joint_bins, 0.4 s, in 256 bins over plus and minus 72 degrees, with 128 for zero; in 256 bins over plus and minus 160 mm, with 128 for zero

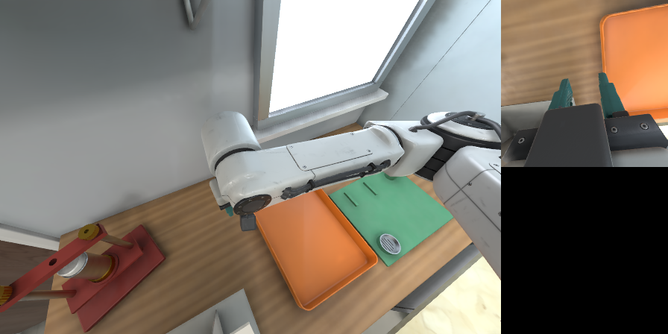R joints 29 77 -95 133 76 -95 82, 686 200 178, 0 0 -100, 37 -93 0, 42. Torso joints 520. Base. Head -6 54. Camera 515 188 581, 58 -6 -81, -10 -99 0

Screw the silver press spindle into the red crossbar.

154 129 123 131 125 133 106 115 127 128 128 128 128 128
